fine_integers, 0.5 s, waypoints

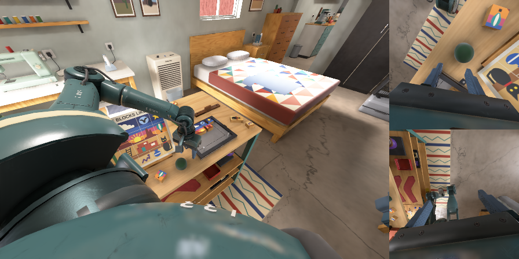R 358 -217 318, 0 0 -100, 0 -100 0, 110. L 347 301 76, -1 -1 -100, -20 98 0, 54. Base. Head 39 44. Camera 95 52 566, 55 46 -69, 64 -77 0
35801,-21652,31787,-31408,3,37,11000,34722,30116,7554,3214,-31182,85,5363,0,0,0,6890,7664

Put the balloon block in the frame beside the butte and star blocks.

35609,-21602,31881,-31414,3,2,11000,34588,30149,7616,3219,-31204,96,5363,-9833,2669,0,6886,7663
